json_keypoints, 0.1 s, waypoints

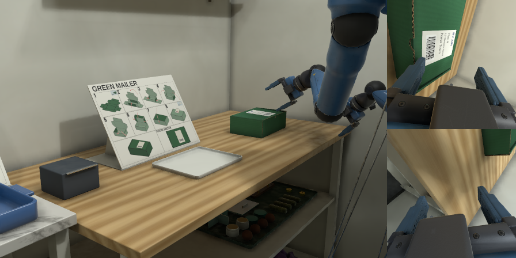R 410 -237 881, 71 0 -70, 70 0 71, 94. L 648 -121 967, 80 26 -54, 51 17 84, 94. Base. Camera -536 1201 1255, 78 -58 -24, -60 -80 0
{"right": {"points": [325.1, -236.9, 965.4, 370.3, -237.6, 840.4, 450.5, -237.3, 921.5]}, "left": {"points": [551.9, -151.7, 1031.7, 677.5, -111.5, 1015.2, 619.2, -130.5, 919.1]}, "base": [0.0, 0.0, 0.000]}

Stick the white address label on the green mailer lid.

{"right": {"points": [325.8, -237.3, 965.6, 370.2, -238.3, 840.4, 450.9, -238.1, 921.0]}, "left": {"points": [555.0, -137.2, 983.6, 671.6, -99.9, 954.5, 634.9, -112.0, 889.7]}, "base": [0.1, 0.0, 0.000]}
